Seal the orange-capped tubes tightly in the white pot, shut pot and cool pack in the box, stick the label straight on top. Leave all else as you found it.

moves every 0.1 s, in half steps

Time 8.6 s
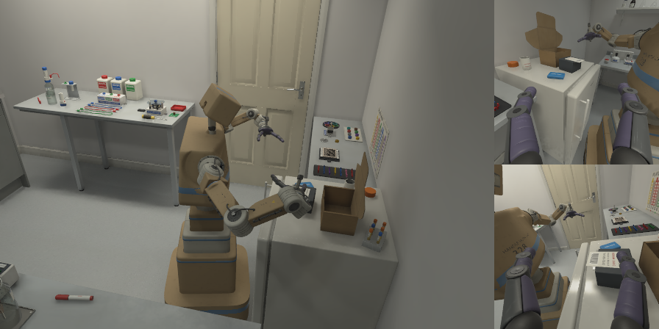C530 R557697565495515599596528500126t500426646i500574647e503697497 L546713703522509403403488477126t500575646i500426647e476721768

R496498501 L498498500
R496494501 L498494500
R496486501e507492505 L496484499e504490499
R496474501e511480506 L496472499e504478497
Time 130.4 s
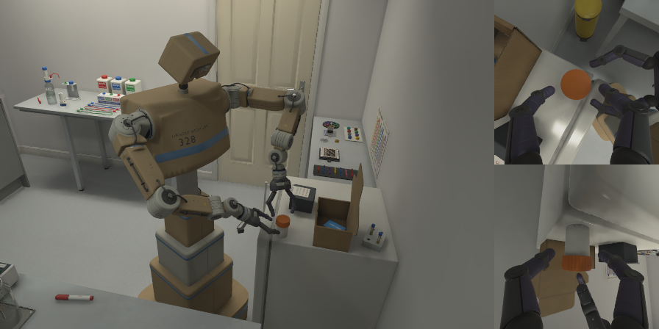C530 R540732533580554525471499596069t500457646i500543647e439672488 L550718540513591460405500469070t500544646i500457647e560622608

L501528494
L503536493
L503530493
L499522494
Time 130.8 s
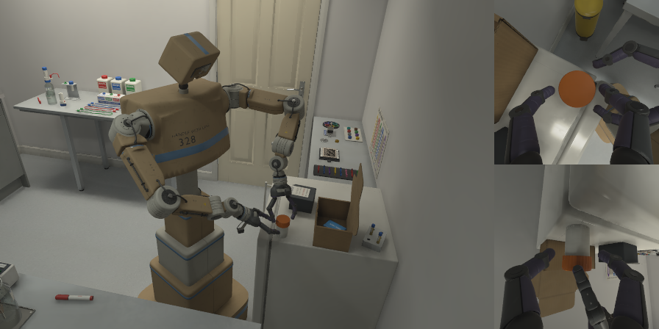C530 R540732533580555525471499596069t500457646i500543647e439672488 L551726538513591460405500469070t500544646i500457647e559627607

L498508498
hold
hold
hold
R489498494 L500498500t500495500i500505500
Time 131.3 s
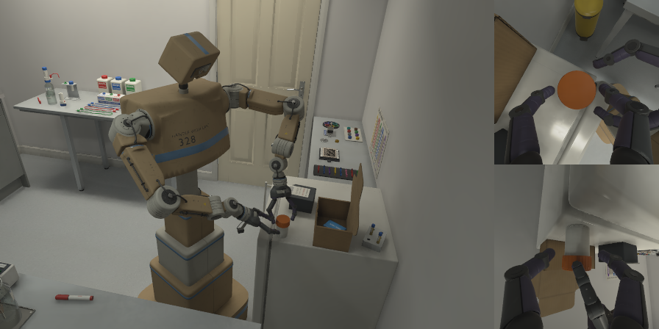C530 R540732533580554525471499596069t500457646i500543647e439672488 L551727538513591460405500469070t500544646i500457647e559628606

R479498485 L500500500
R463498474 Lt500495500i500505500
R451496464 L498500498500500498500t500495500i500505500
R444496457 Lt500495500i500505500
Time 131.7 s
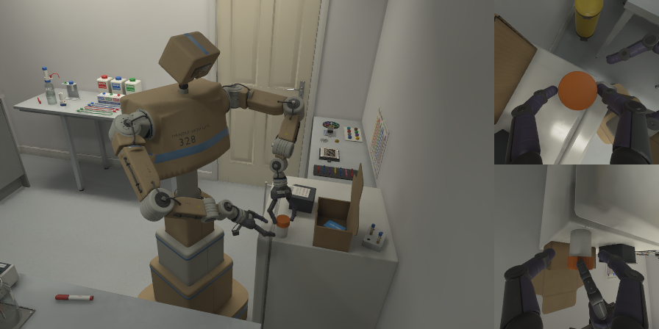C530 R534732528580555524471499596069t500457646i500543647e433672483 L551727538513591460405500469059t500538646i500462647e559629606

R446496459 Lt500495500i500505500
R456498469 L498498502t500501500i500501500
R472498481 Lt500490498i500515497
R486498490 L498496502t500479494i500530491
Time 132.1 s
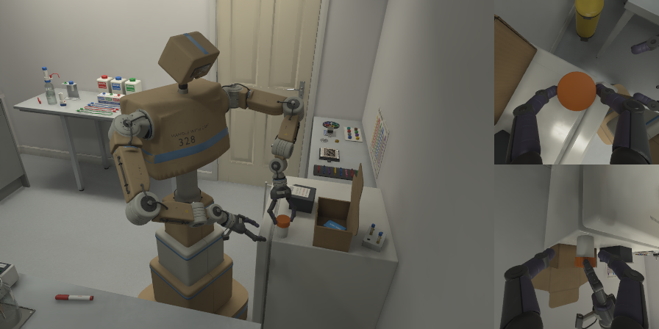C530 R526732522580555524471499596069t500457646i500543647e424671477 L551727537513591460405500469055t500536646i500464647e559629606

L498492502t500471491i500540485
R498498502 L500480502
L504464501500496500500t500471491i500541484
L514442500500490500500t500472491
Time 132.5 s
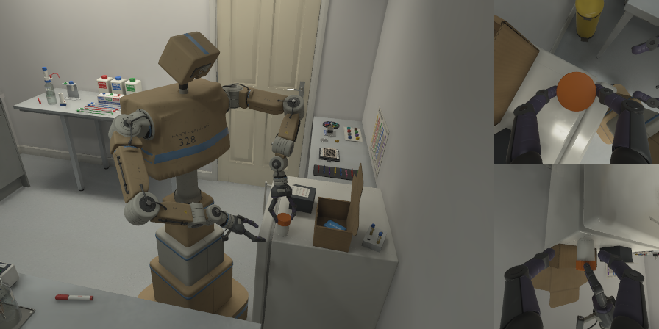C530 R525732521580554525471499596069t500457646i500543647e424671477 L552724537514591460405500469051t500533646i500466646e559627607

L526422499502482502500
L544412498502472502500
L557408498502466502500e491438497
L567406498502460502500
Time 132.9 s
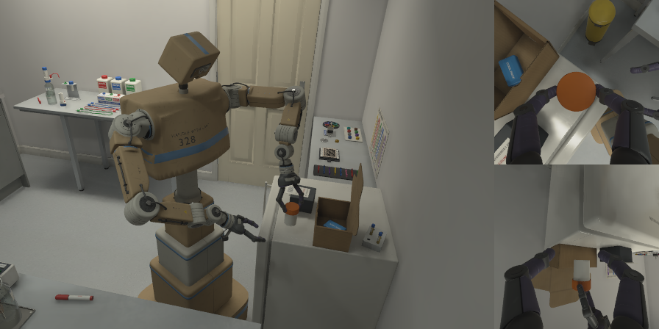C530 R525732521580554525471499596069t500457646i500543647e424671477 L560708537519591464412500453050t500533646i500466646e559616608

L571408498502460502500
L573424497502460500500
L579442496502460498500
L588468495500460498500
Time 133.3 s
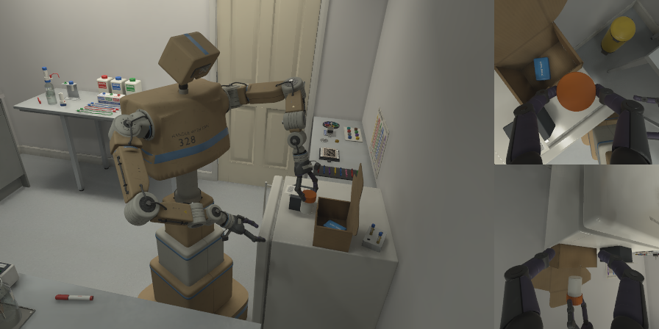C530 R525732521580554525471499596069t500457646i500543647e424671477 L576693536528592471429500429050t500533646i500466646e557607607

L595492496499460496500
L593514498499464496500
L577522499497472496500
L549520502497482496500
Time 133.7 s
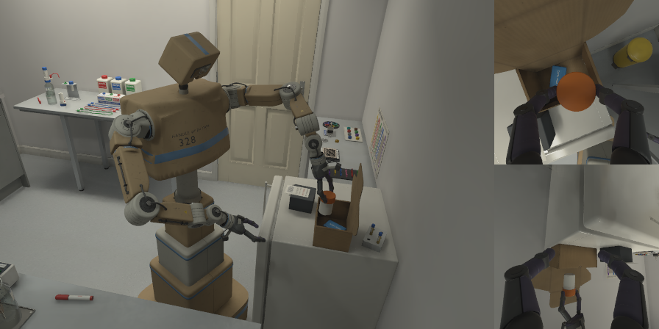C530 R525732521580554525471499596069t500457646i500543647e424671477 L595694535535591479449500414050t500533646i500466646e554612600

L525516502499490496500
L509508503
L502504502500498498500
hold
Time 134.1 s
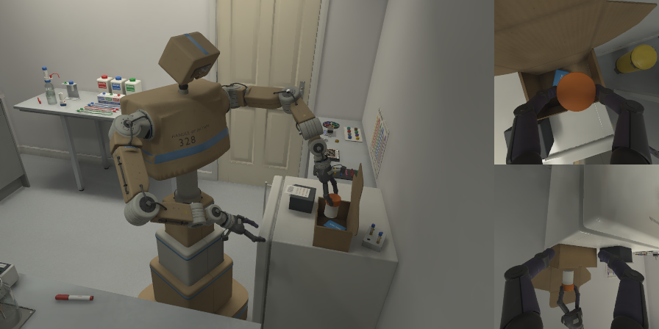C530 R525732521580554525471499596069t500457646i500543647e424671477 L599697535537591480453500412050t500533646i500466646e554615597

hold
hold
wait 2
L494496503
hold
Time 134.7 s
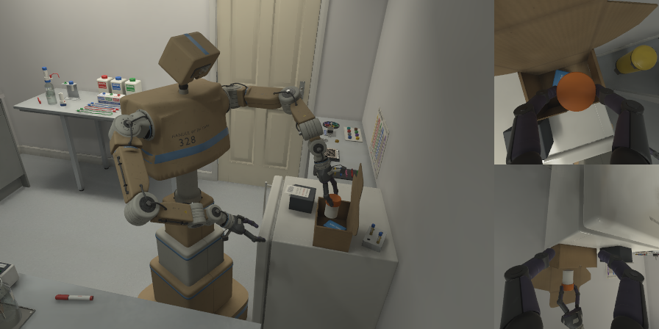C530 R525732521580554525471499596069t500457646i500543647e424671477 L599697535538591480453500412050t500533646i500466646e554615597

hold
hold
L498504502
L498516500498500500500
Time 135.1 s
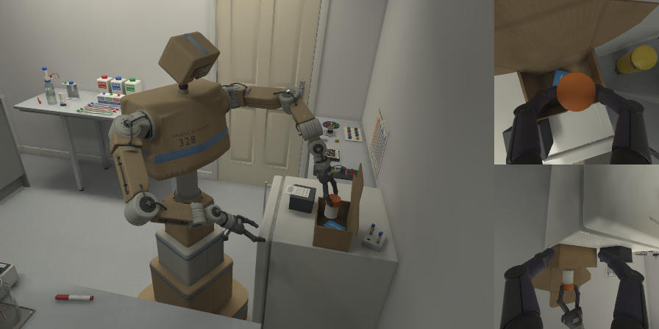C530 R525732521580554525471499596069t500457646i500543647e424671477 L599698535537591480453500412050t500533646i500466646e554615597

L498542500
L496566501
L496586503
L496590503
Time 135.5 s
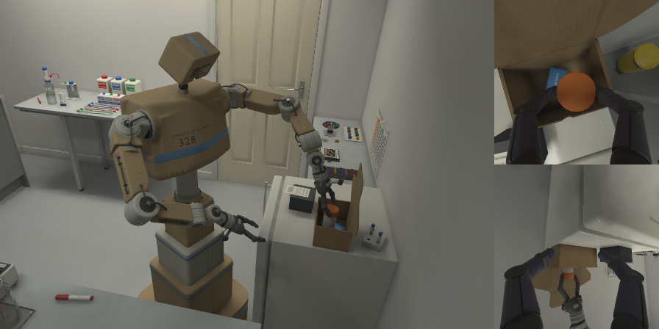C530 R525732521580555525471499596069t500457646i500543647e424671477 L599713535537591480453499412050t500533646i500466646e553623596

L497582505
L496568503
L498542502
L496522503
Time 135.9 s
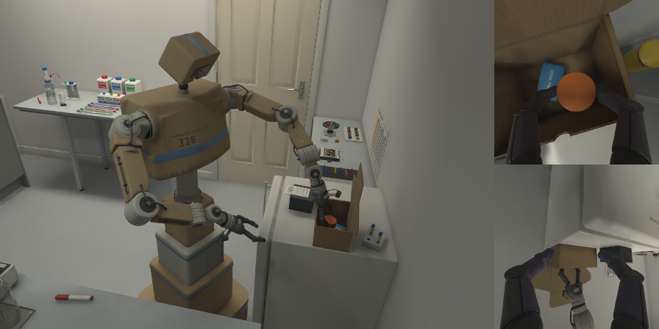C530 R525732521580554525471499596069t500457646i500543647e424671477 L599725535537591480453499412050t500533646i500466646e551634593

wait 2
L496496503
hold
R498496500 Lt500479494i500532490
R497486494506504501500 Lt500493499i500511498
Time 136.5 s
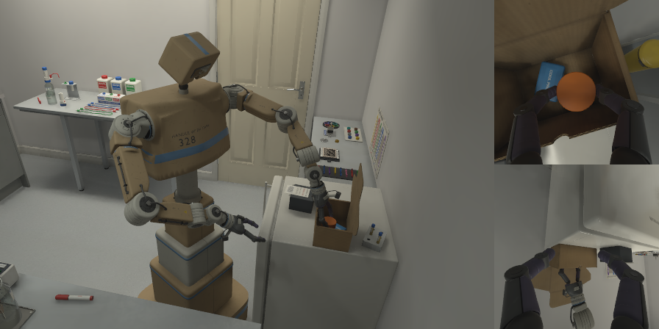C530 R525732521580554525471499596069t500457646i500543647e424671477 L599726535537590479453499412051t500533646i500466646e551635593

R496470487515512503500 Lt500501500i500499500
R494448475528524509500 Lt500503500i500497500
R494426465541532513500e485468470 L496492503t500505500i500496500
R494412456549540516500e484458464 L496480503t500509500i500492500
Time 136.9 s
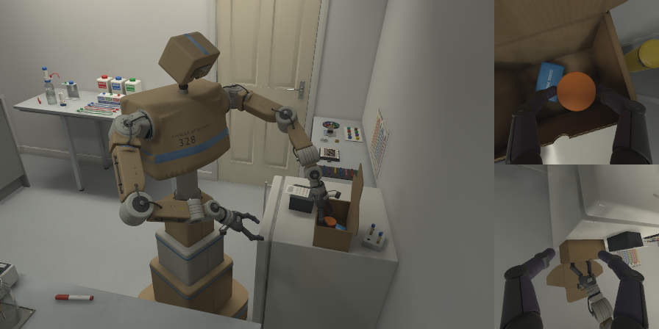C530 R524722516581555523486480597069t500457646i500543647e420667473 L599726535537590479453499412058t500537646i500463646e551635593

R494404452554544517500 L499464504498498500500i500494500
R493402450556546519500 L499448504493488505500t500504500e512480512
R493408448556544519500 L496440501483474509500
R491426439556546517500 L494446501472452515500
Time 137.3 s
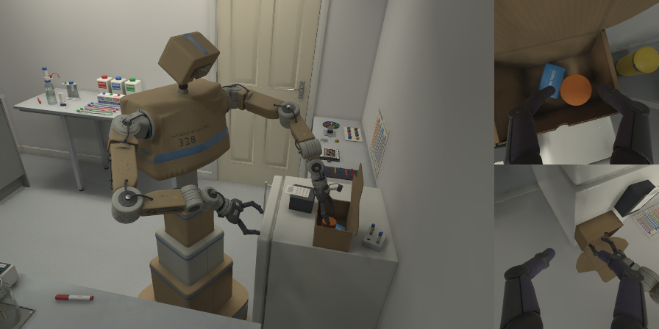C530 R523704506581556519519445581069t500457646i500543647e416658466 L599717535536590478461493408070t500544646i500457646e554630596

R488444423558548516500 L494456501459434523500
R486468409557548514500 L494468499452422529500
R486482397557550514500 L494472499449416533500
R485494393557550512500 L493474497450414537500
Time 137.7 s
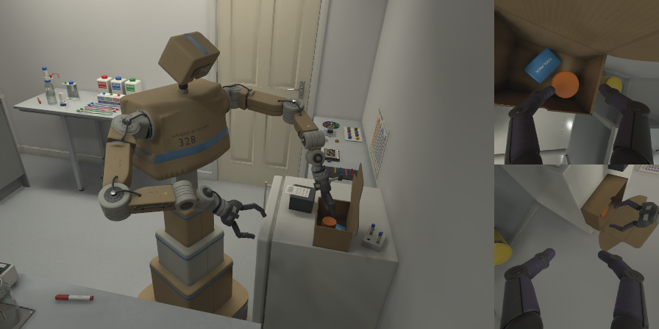C530 R520696490580557515545425548069t500457646i500543647e410654462 L598711534534589469506465406070t500544646i500457646e559630606

R485496393557548512500 L493474497450416539500
R486498395557548510500 L493474497450418541500
R485496391557550510500 L496474499451416545500
R485498393557550510500 L496474499452418549500
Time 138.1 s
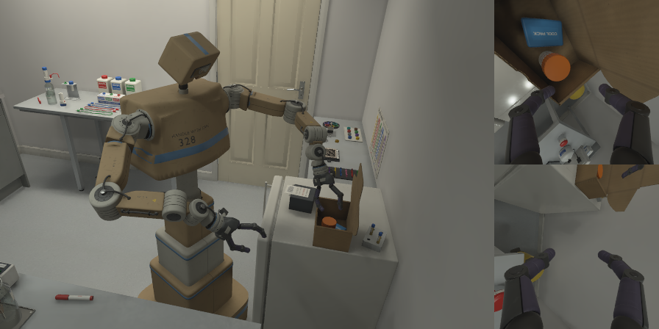C530 R517696465580559510560420490069t500457646i500543647e405652461 L597705532531585457572450452070t500544646i500457646e562635615

R486496397554550509500e510488496 L493474497452422551500
R486496395554550509500e518484497 L493476497452422553500
R486496395554548507500 L493476497455424557500
R487496403550546505500 L493474497457426558500
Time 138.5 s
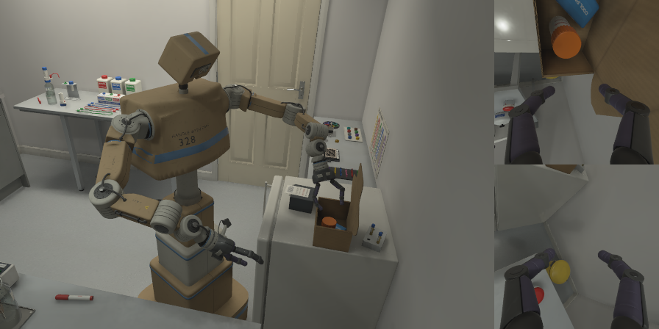C530 R515696446580560507554434447069t500457646i500543647e407650461 L596701531527580447596471506070t500544646i500457646e562641622

R486498411546544506500 L493474497456426563500
R490496433535534504500 L493476497457426564500
R493496459523522502500 L496476499459428566500
R495496483 L493474497459432568500
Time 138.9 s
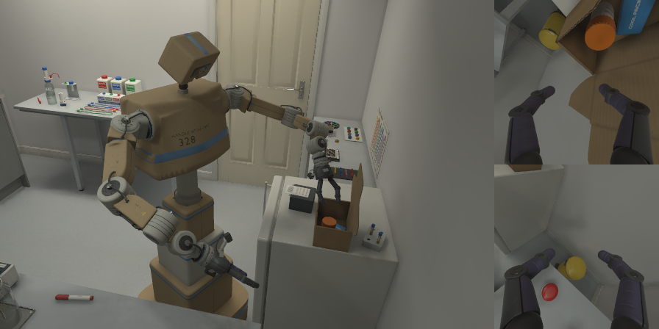C530 R512696428579561504536458417069t500457646i500543647e414647461 L595696530523573436574529560070t500544646i500457646e561647627

R495496497502504502500 L493476495460434570500
L491478494461436576500
L490478492463438576500e492524501
L490480490463440580500
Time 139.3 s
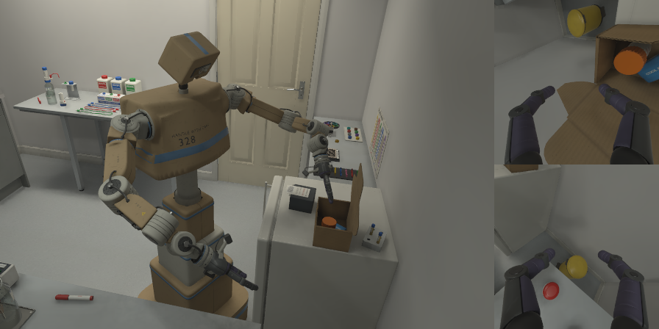C530 R512696427579561503535459416069t500457646i500543647e414646461 L594692528519567428525568569070t500544646i500457646e560653629

L490480490464440582500
L488480488466444583500
L488480488468446585500
L488482490469452580500
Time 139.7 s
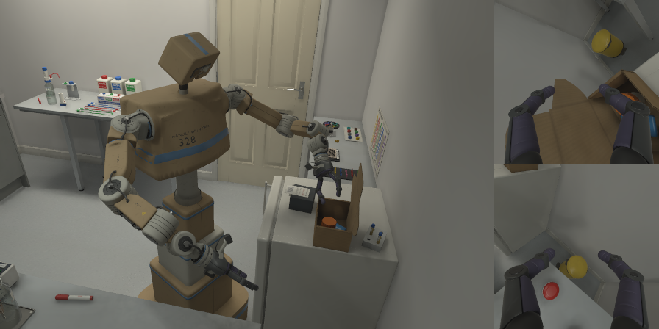C530 R512696427579561503535459416069t500457646i500543647e414647461 L592688525514558420456576548070t500544646i500457646e557659629

L490484492472456574500
L493488493481468554500
L493492497486480537500
L496494501493490517500
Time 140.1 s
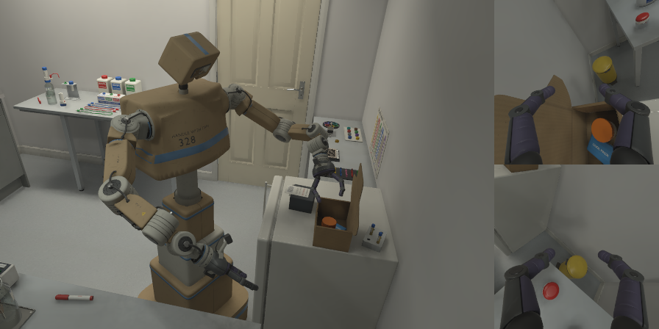C530 R512696427579561503535459416069t500457646i500543647e414647461 L591685523511550414415549518070t500544646i500457646e554664628

hold
hold
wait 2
R499496504
R499496506
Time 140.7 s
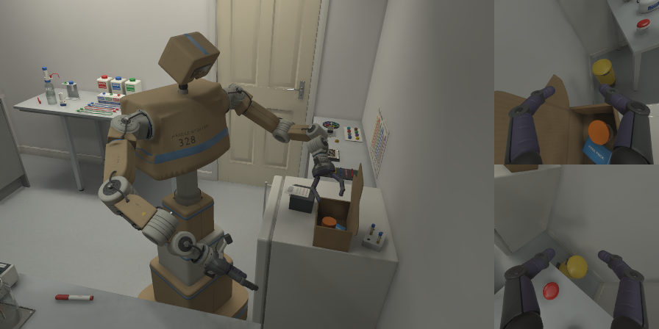C530 R512696427579561503535459416069t500457646i500543647e414647461 L591685523512550414413547515070t500544646i500457646e554664628

hold
hold
hold
B500500505
B501501518
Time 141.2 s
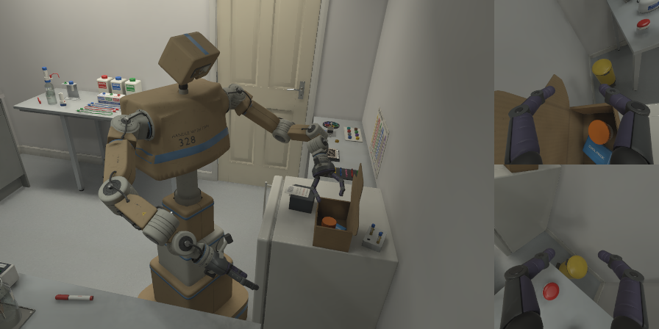C530 R513696428579561504536459416069t500457646i500543647e415647461 L591685523512550414413547515070t500544646i500457646e554664628

L498498502 B501501536
B501502553
B502502562
B502502564
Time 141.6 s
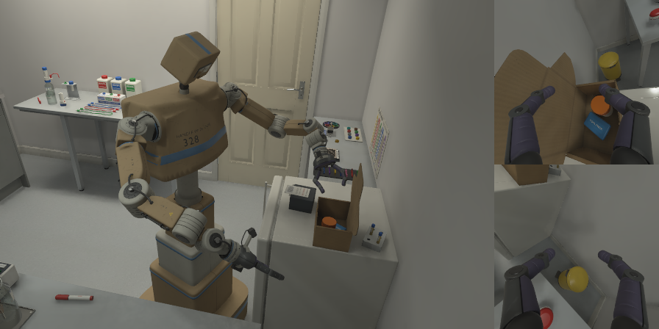C530 R534696439578561514547459422069t500457646i500543647e433647458 L599685544523550416412547503070t500544646i500457646e548664643

B502502555
B501502542
B501501523
B502501513
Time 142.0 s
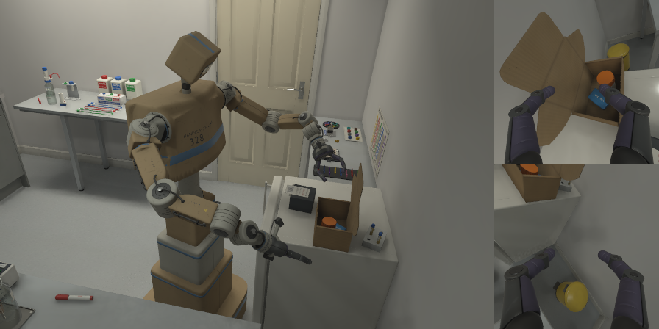C530 R552696451576561523555459428069t500457646i500543647e449647458 L604685563533550420412547493070t500544646i500457646e541664656

B508502521
B515503539
B520504554
B523505562
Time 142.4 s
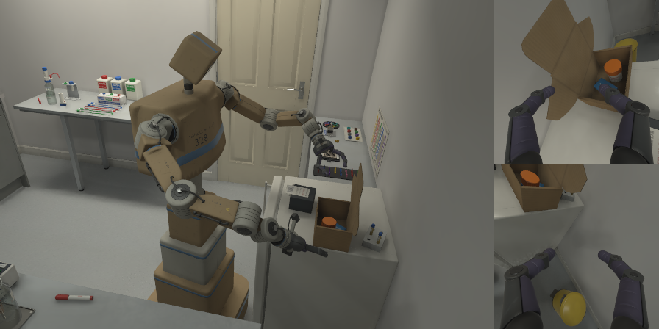C530 R570696461573561531563459434069t500457646i500543647e467646459 L610685578541550424413547484070t500544646i500457646e539664663

B523505561
B521505554
B515504539
B508502521
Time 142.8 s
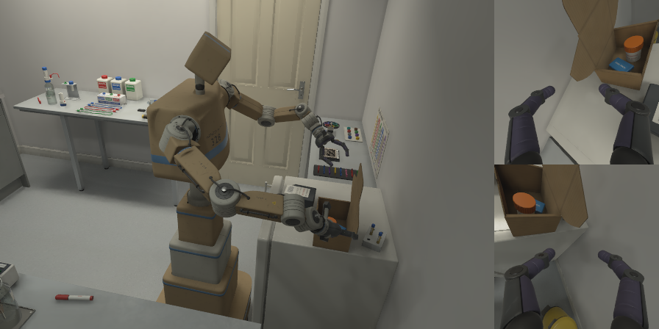C530 R596696480567561541572459444069t500457646i500543647e494647461 L618685602552550431417547471070t500544646i500457646e534664675

hold
R492496499500500498500
hold
hold
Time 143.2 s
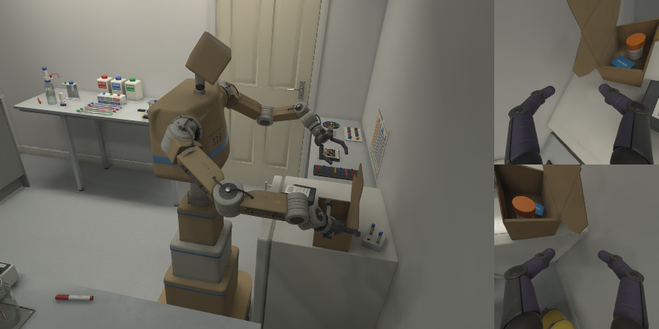C530 R597696482567561542572458445069t500457646i500543647e495647462 L617685603553550431417547470070t500544646i500457646e534664676

hold
hold
hold
hold
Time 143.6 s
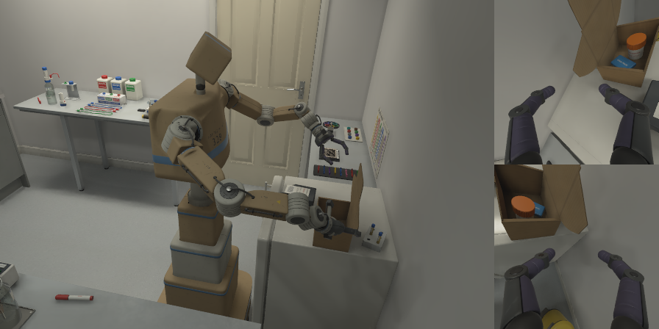C530 R597696482567561542572458445069t500457646i500543647e495647462 L618685603553550431417547470070t500544646i500457646e534664676

hold
hold
R507496507502502498500t500510500i500490500 L505502495t500490500i500510500
R520496511505506493500t500512500i500488500 L516510489t500488500i500512500
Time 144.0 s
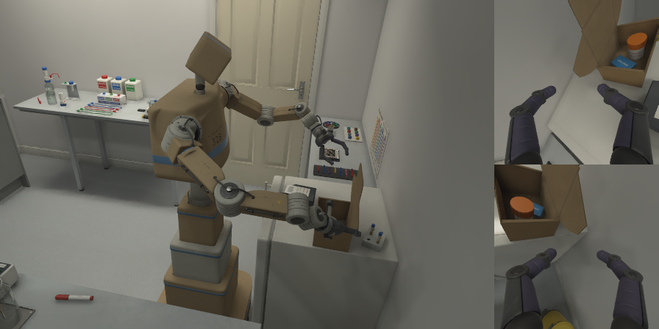C530 R599696482568560542571458444059t500463646i500538647e496647462 L619686603553550431417547470060t500539646i500462646e534664676

R535498516508510488500t500512500i500488500 L534522476t500488500i500512500
R544500521508512486500t500512500i500488500 L547532467t500488500i500512500
R540500519508510486500t500505500i500495500 L554536462500500500500t500489500i500512500
R529498515506508489500t500508498i500488497 L554536462t500494499i500510498
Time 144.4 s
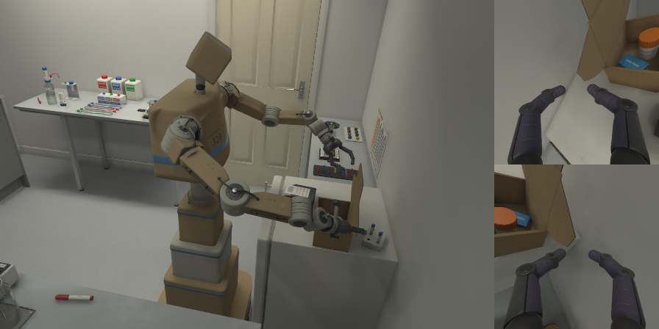C530 R608696485576551540563456436035t500475646i500526647e499650467 L629693596552550431416546471031t500524646i500476646e539660666

R514496508t500504500i500495500 L540526471t500497500i500503500
Rt500502500i500498500 L520512484t500492498i500510497
Rt500511497i500485496 L507504495t500483494i500523491
Rt500501500i500499500 L500500498t500497499i500505499
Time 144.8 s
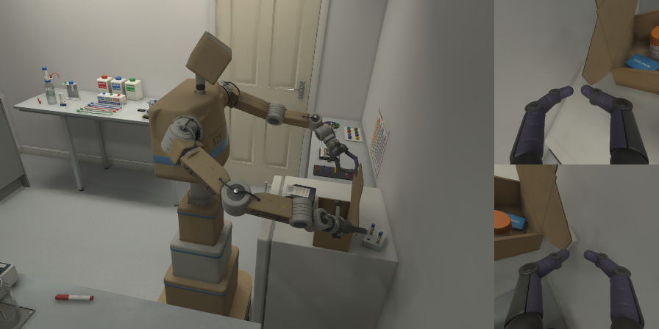C530 R609696486577550539562455435022t500480645i500519645e500651468 L634696592552550431417547471011t500515643i500487643e544653656

Rt500508498i500489497 Lt500507503i500492504
Rt500495502i500507502 Lt500510504
Ri500506502
hold
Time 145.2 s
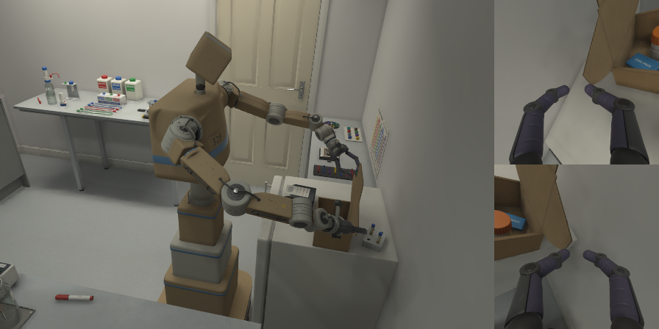C530 R609696486577550539562455435023t500480646i500519646e500651468 L635696592553550431417547470024t500521646i500480647e544653655

hold
Rt500499500 Li500499500
R494496503
L490496502
hold
R494496503
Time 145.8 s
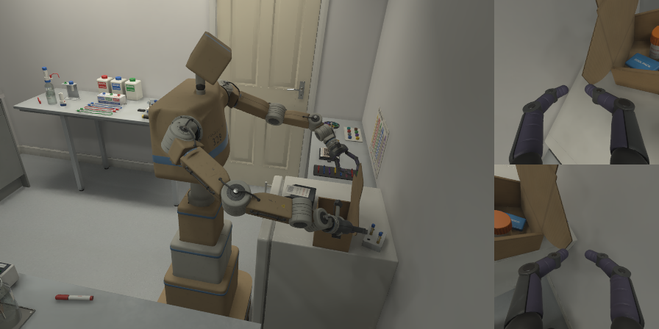C530 R609696486577550539562455435026t500479646i500521647e500651468 L634697592552550431417547470025t500521646i500479647e544654655

hold
hold
R496498511t500505500i500495500 L491496494t500495500i500506500
R500500522 L487498482
R503504540t500505500i500495500 L482502467t500495500i500506500
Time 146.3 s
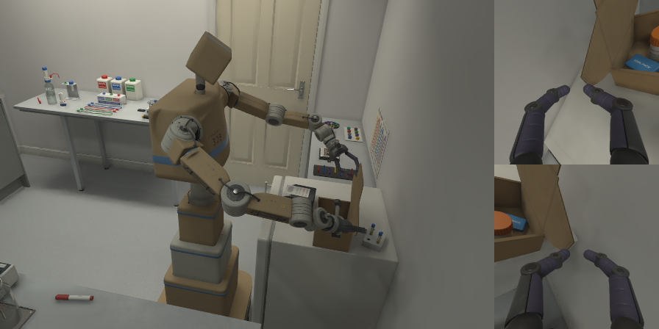C530 R609697488577550539562455436019t500482646i500518647e500652469 L634697591553550431417547470018t500518646i500483647e544654655

R507504550t500505500i500495500 L480504455t500495500i500506500
R506504548t500505500i500495500 L483504458t500495500i500506500
R504502536t500505500i500495500 L486500468498500500500t500495500i500506500
R500500520t500505500i500495500 L491500485t500495500i500506499
